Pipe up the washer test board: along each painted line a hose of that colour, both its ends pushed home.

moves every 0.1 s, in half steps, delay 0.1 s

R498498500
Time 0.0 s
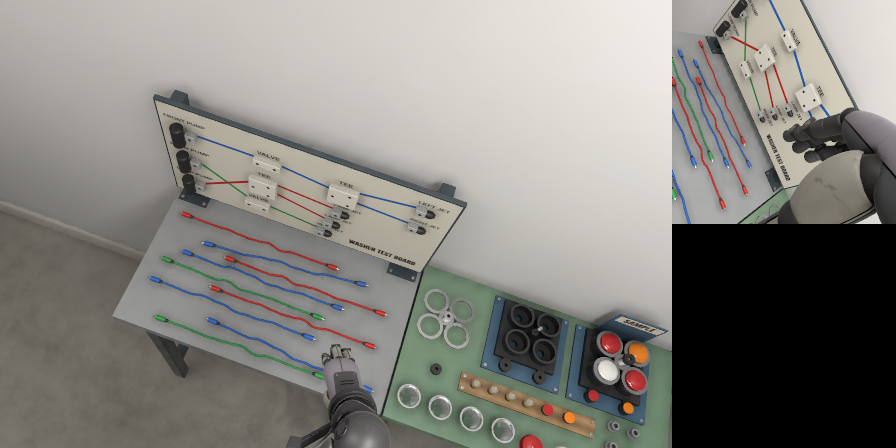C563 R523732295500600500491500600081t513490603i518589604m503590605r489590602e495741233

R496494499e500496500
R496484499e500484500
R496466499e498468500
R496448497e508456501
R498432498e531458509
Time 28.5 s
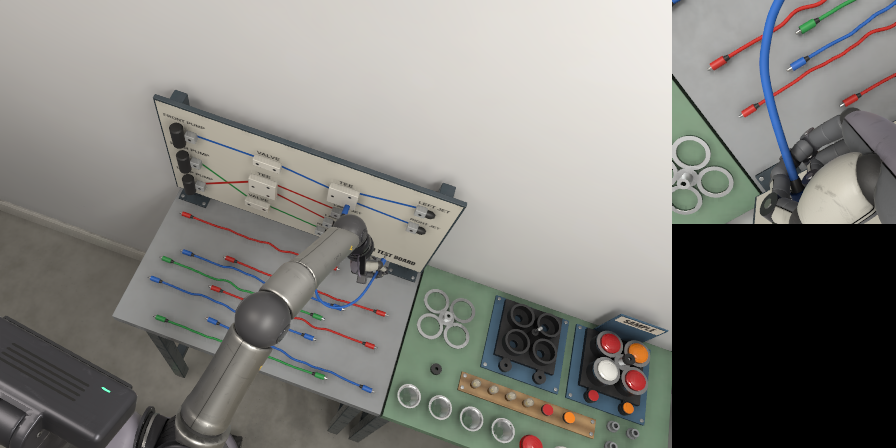C563 R560803370585551486451586514000t514535589i516542591m506537552r492536547e495731321

hold
R497502495501504504500
R493512491504508511500
R488532486511516522500
R482554483517526533500
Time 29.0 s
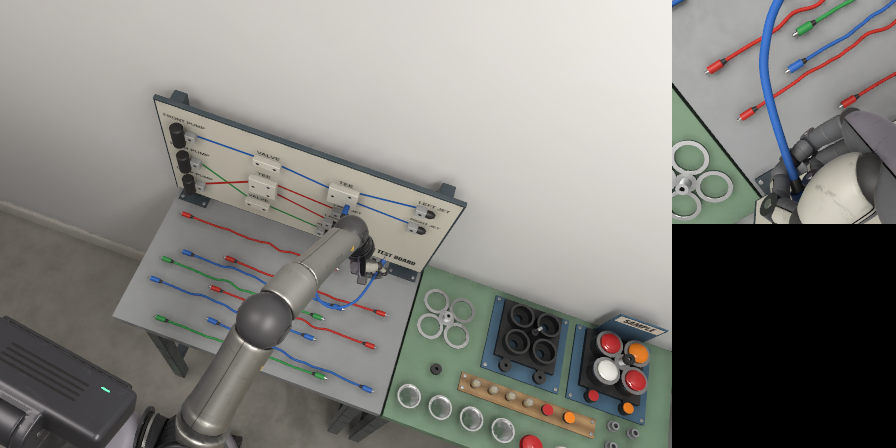C563 R559805369582555484447583517000t514535589i516542591m506537552r492536547e496732320

R476580486526534544500
R471598490531540551500
R468602495534544556500
R468598497534548556500
R470588498534550556500
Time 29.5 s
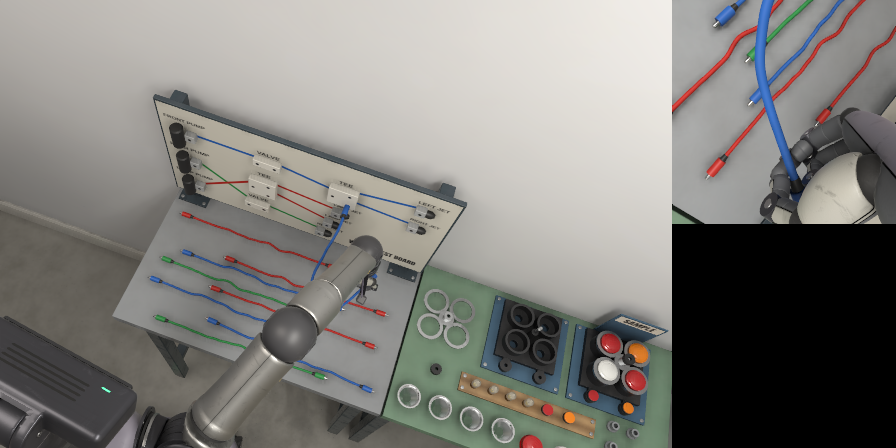C563 R554824367555581479433557546000t514535589i516542591m506537552r492536547e509738315

R474582500534550556500
R478580501536550558500
R481578503536548558500
R485580506534548556500
R487578506535546554500
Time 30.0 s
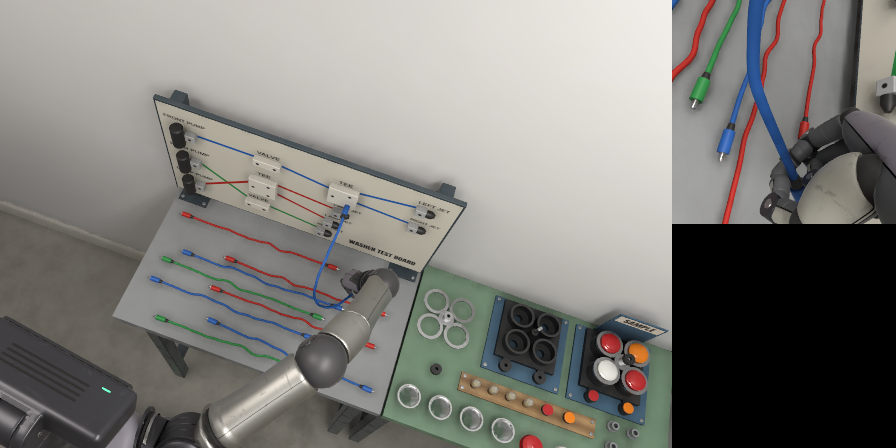C563 R548840368514598488439518577000t514535589i516542591m506537552r492536547e523752307

R487574506529542547500
R489566504526536540500
R492552503520528529500
R494538501515520520500t503509495i502491494
Rt502506497i501494496
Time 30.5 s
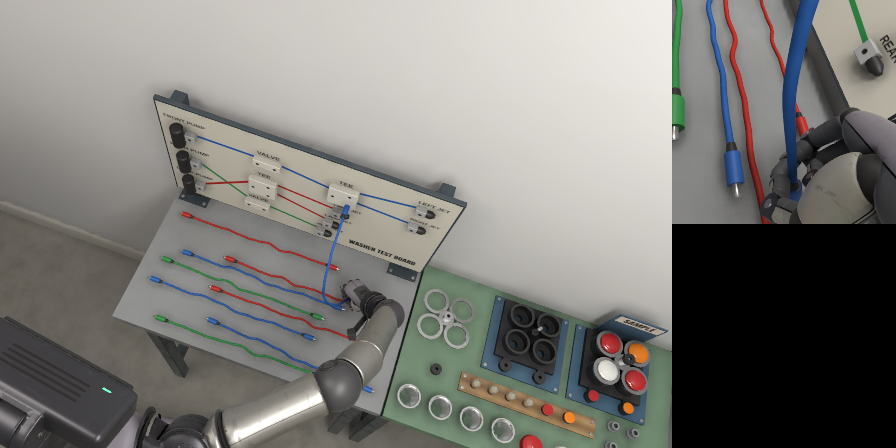C563 R545853370487599504457491590000t514535590i516542591m506537552r492536547e529767301

hold
R498502500
hold
Rt502508496i500492495
Rt502509495i501491494
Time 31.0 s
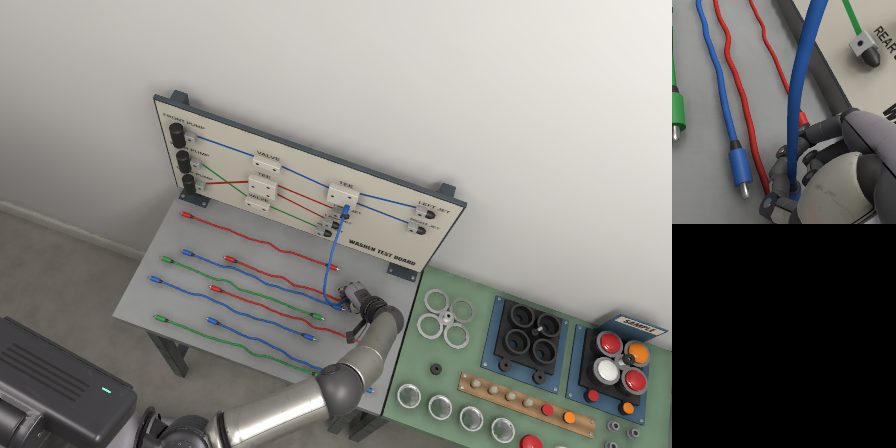C563 R545854370485599507460488591000t514535590i518542591m506537552r492536547e529769300

Rt502511494i501490493
Rt503512493i501489491
Rt502505497i501496496m500500502r500500501
Rt501491501i499511500m500500505r500499504
Rt500482501i497522501m500500507r500500506
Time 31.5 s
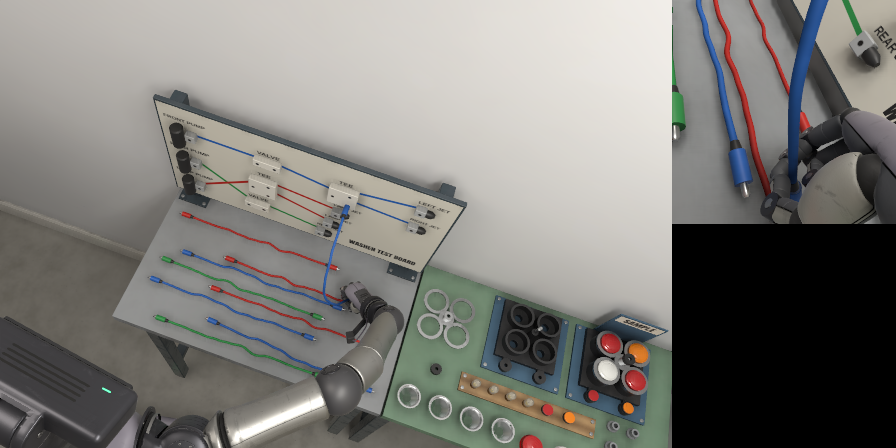C563 R545854370485599506460488591000t513534589i516543591m506537554r492536548e529769300

Rt500481502i497522501m500499508r500498507
Rt500484501
Rt500492500
hold
hold
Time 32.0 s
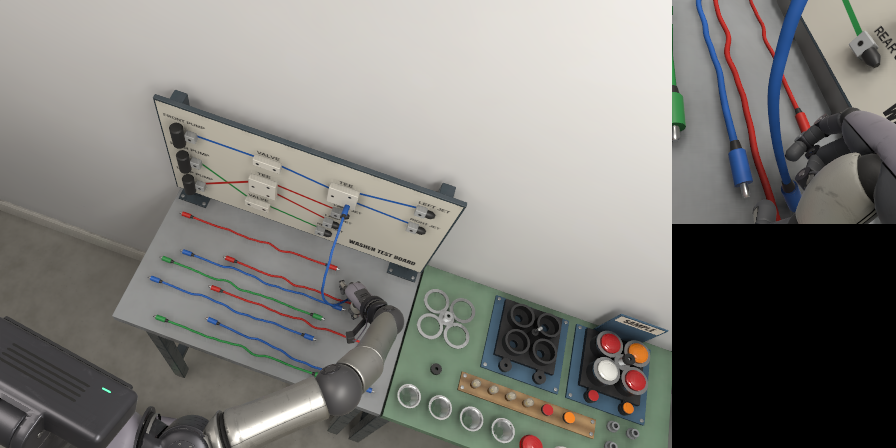C563 R545854370485599506460488591025t514513591i513565592m506536562r492534555e529768300

hold
R504488501
R510478501t500504500i500495500
R518462503t500505500
R523454505i501495500
R525452506i500496500
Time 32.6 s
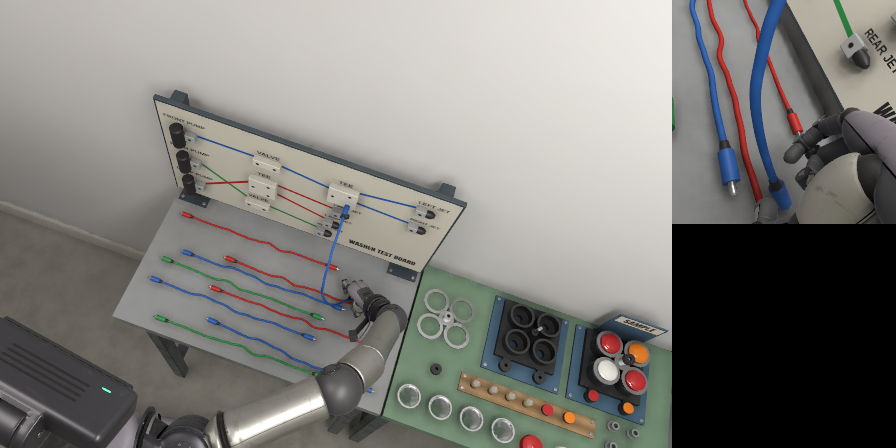C563 R548850370485599507460488591019t514517591i514561592m506536562r492534555e529767300

R523458505i500497500
R516470502t500501500
Rt500499500
Rt501503499i501495498m500500499
Rt501502500i500500499m500500501
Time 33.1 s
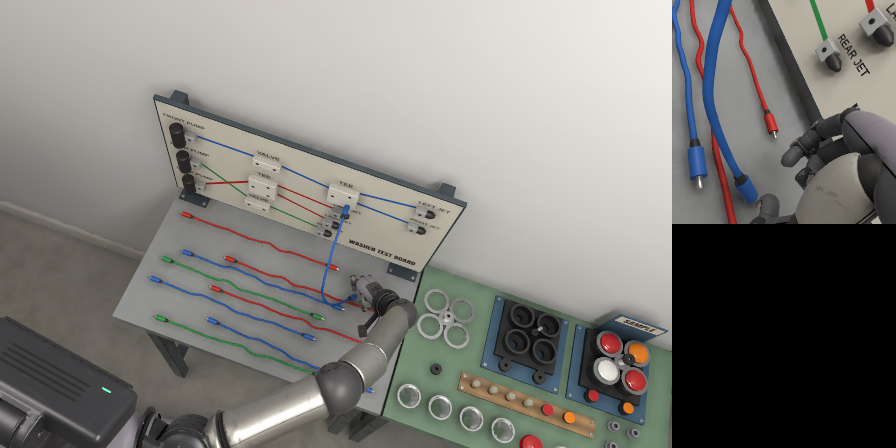C563 R551845371485599506460488591015t514519591i514557592m506536562r492534555e529766300

Rt501505499i501496499m500500499
Rt500501500i500503501m500500501
hold
hold
R498500500
R498502500
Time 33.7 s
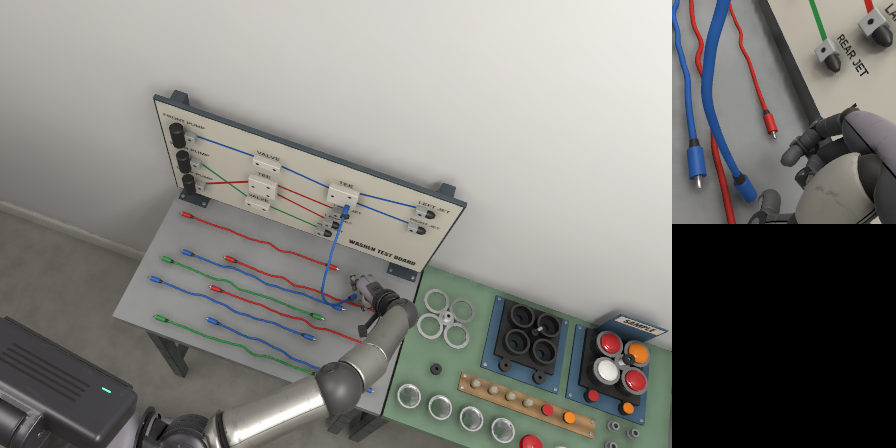C563 R551845371485599506460488591013t514521590i515558592m506536563r492534555e529766300

R498504500
R496504499500500502500
hold
hold
hold
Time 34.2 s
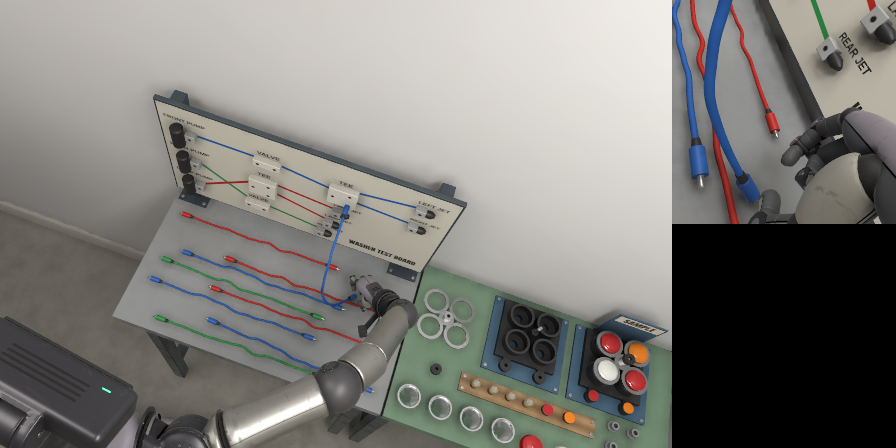C563 R551846371484599506460488591013t514521590i515558592m506536563r492534555e529767301

hold
R495512507498492500500t500501500i500499500
R490526513498484500500t500504499i500496499m500500499r500500499
R480542513498482500500t500501500i500499500m499500500r500500501
R473550506500484500500t500505499i500495498m500500499r500500499
R472544498500490500500t500501501i500498501m500500501r500500501
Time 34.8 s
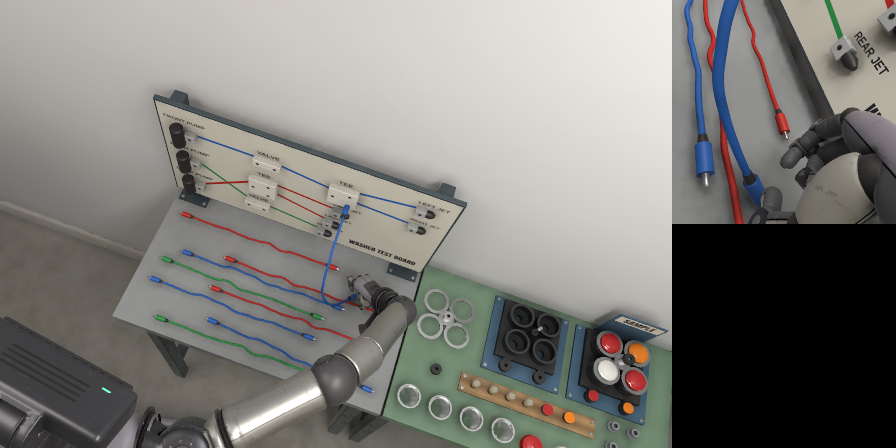C563 R549851373484599504453489587010t514524590i515556591m505536562r492534555e527772306

R479532495t500501500i500497500m500501500
R487518494t501505498i501494498m500500498r500501498
Rt500499500i500499500m500501500r500501500
Rt500499501i500501501m500500501r500500501
R496498499t500501501i500498501
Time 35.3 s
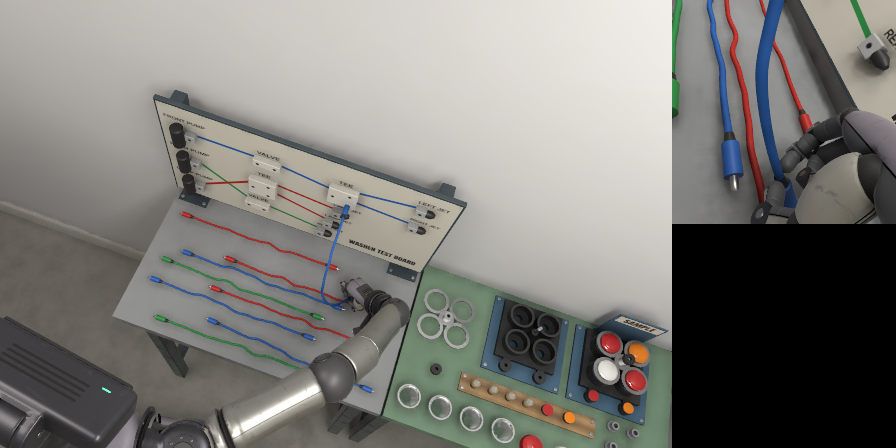C563 R547856372484599504451489586006t514526590i515552591m505537562r492534555e527774306

Rt500503501i500496501
Rt500504500
Rt500504500i501495500
Rt500503500i501495500
Rt500501500i501494499
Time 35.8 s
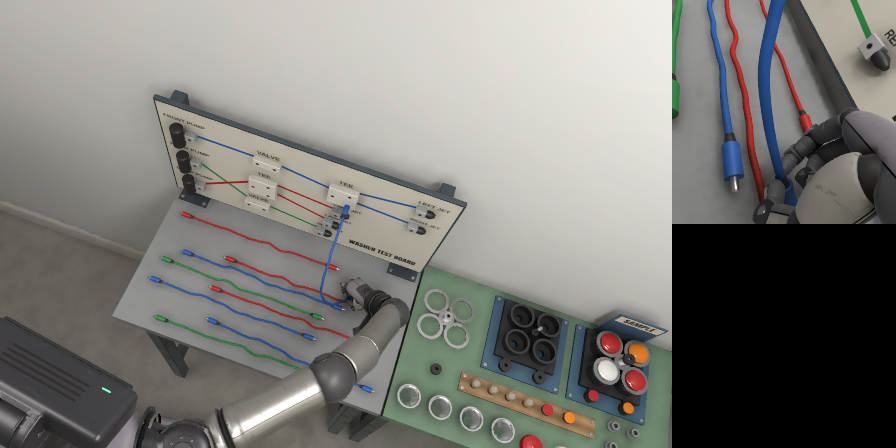C563 R546855372484599504451489586000t515529591i516547592m505537563r492534556e527774306

Rt500503498i500496497m500500499r500500499
Rt501508496i502492495m500500497r500500497
Rt501512494i502489493
Rm500500497
Rm500500497r500500498
